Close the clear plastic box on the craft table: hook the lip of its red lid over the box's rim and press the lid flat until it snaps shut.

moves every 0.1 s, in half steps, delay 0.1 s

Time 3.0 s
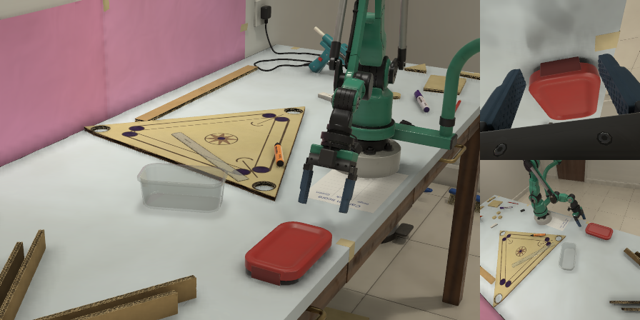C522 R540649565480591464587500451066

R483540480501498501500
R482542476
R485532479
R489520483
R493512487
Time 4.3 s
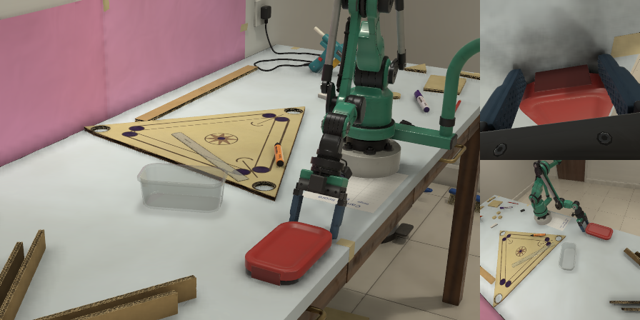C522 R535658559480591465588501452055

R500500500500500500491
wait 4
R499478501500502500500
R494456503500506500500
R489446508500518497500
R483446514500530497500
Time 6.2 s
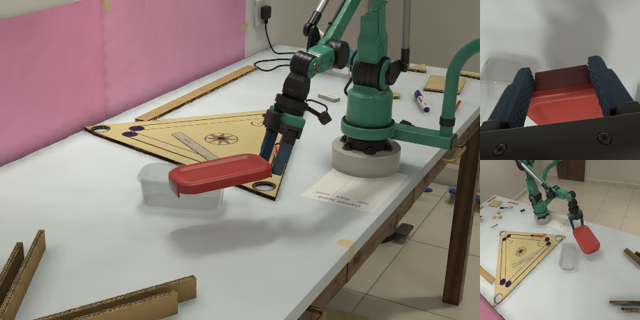C522 R515634575470594484534495406049

R450494540501540496500
R451498542501540496500
R451502539501538496500
R451504539499538496500
R463506531500532497500
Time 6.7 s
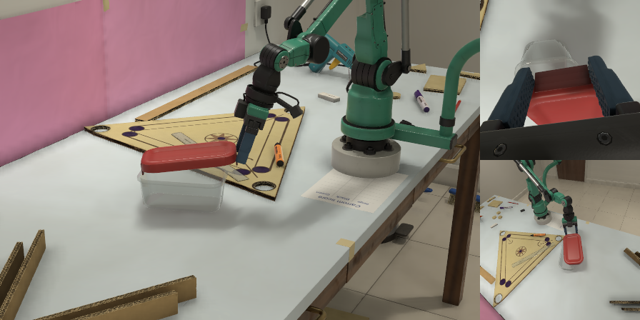C522 R503633586470595495500495400049

R474506522500522497500
R486504511501512499500
hold
hold
hold
R500510500496500501500
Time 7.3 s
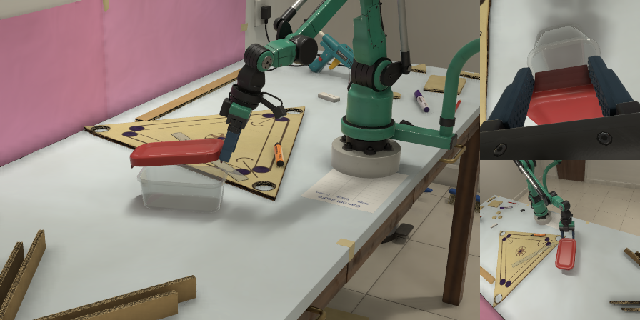C522 R498634590472596500485495401049

R501520499492500500500
R506526497490500501500
R507524496493500501500
R510518496496500501500
R511512497497500503500
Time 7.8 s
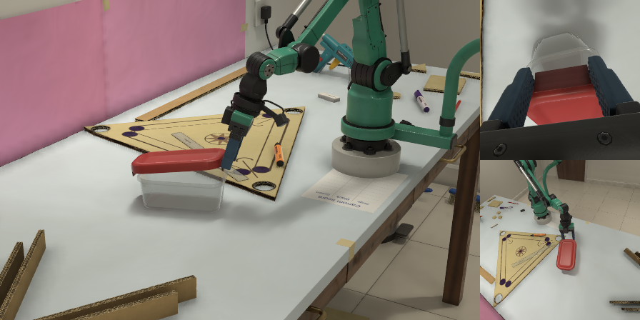C522 R499639589471595494485489402049

R510516499498500510500
R507522499501500516500
R504526499503500517500
R501524499504500516500
R500514494
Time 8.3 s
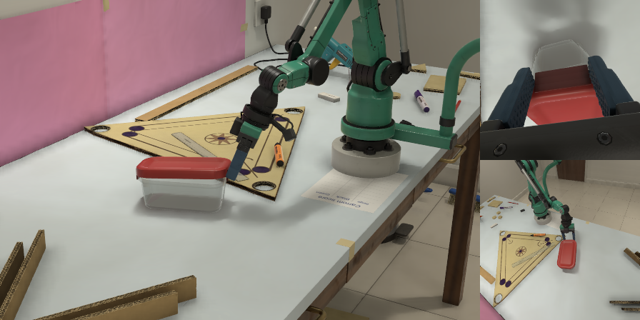C522 R501644589462592494486488402049

R500508492504500504500
R499506493513500499500
R499510496523500497517
R499506499517500497500
R500502500507500499500
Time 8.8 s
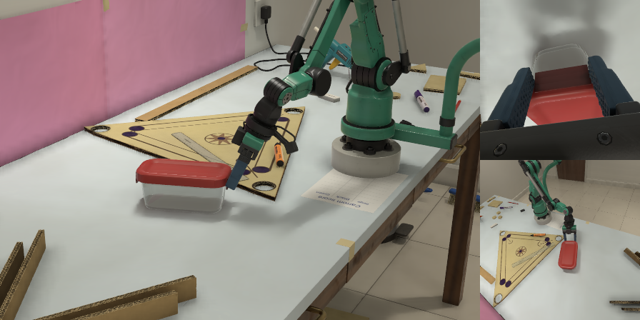C522 R501647588459591503486497401049

hold
hold
hold
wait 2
R504476499
R501452499500500500488
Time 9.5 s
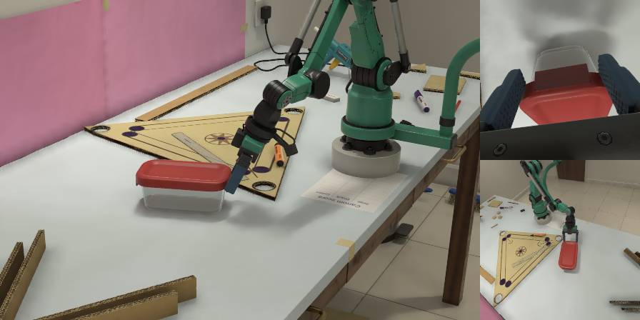C522 R501647588460591506486500401066

R476444501497498500500
R445456504494498500460
R415474505493496501460
R401492504493496501460
R409512505493496501500
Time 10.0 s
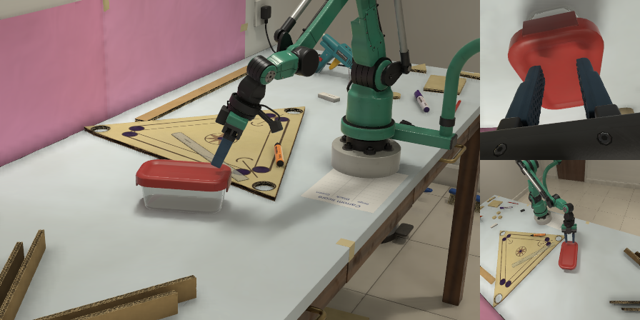C522 R491637588460592502488497401022

R431528503493498501500
R460532502
R484528501
R500520500
R500516500
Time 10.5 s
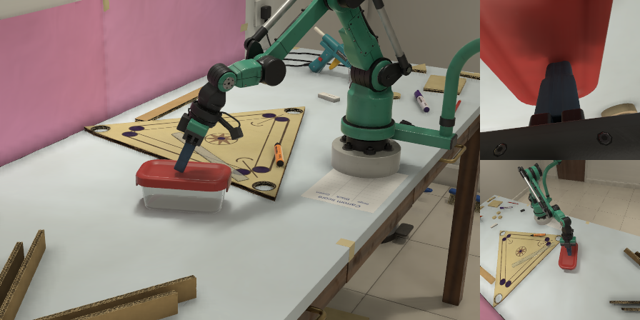C522 R476642589459591497490493401000

R500514500
R500516500
hold
hold
R506494503
R514468509500500497540
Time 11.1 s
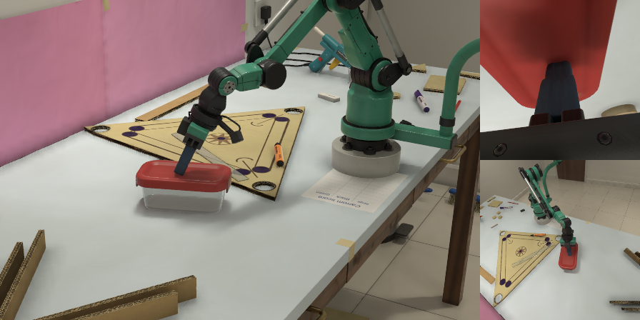C522 R476643589459591497490493401000

R528440517499500499540
R544424525500500500540
R556426532500500500540
R563434536500500500540
R555452533500500500540
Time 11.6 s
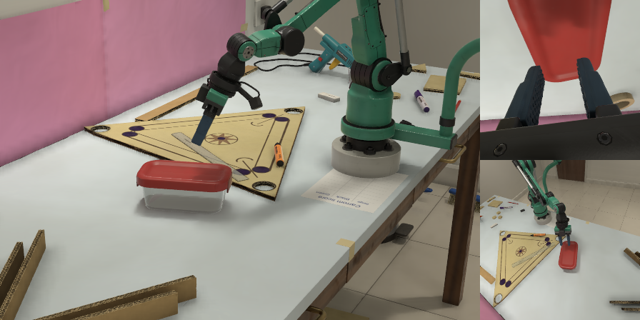C522 R486627595459591497490492401041

R542466526501500499528
R522484514
hold
hold
hold
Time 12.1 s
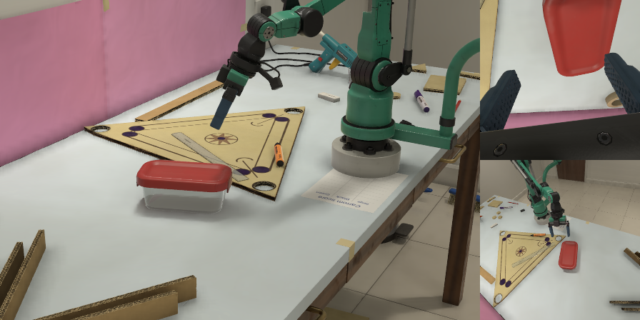C522 R493621599460592497490493401076

hold
hold
hold
hold
hold
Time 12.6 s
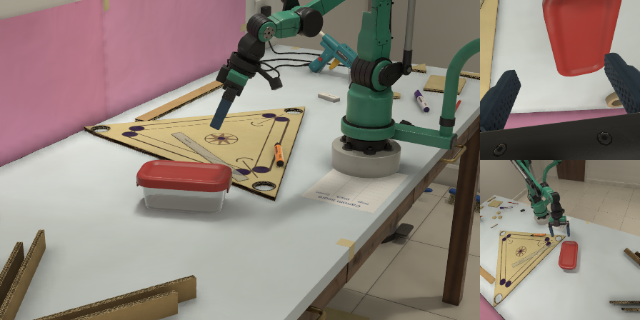C522 R493621599460592498490493401076

hold
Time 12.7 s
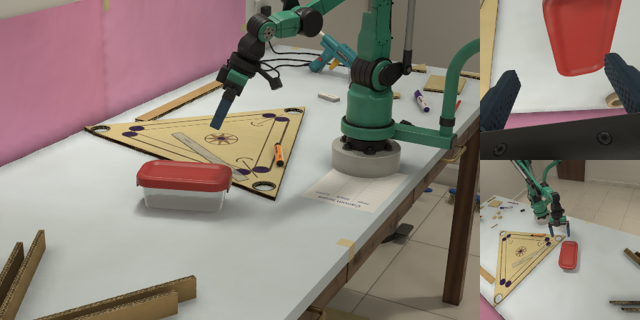C522 R493621599460592498490493401076

hold
hold
hold
hold
hold
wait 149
done
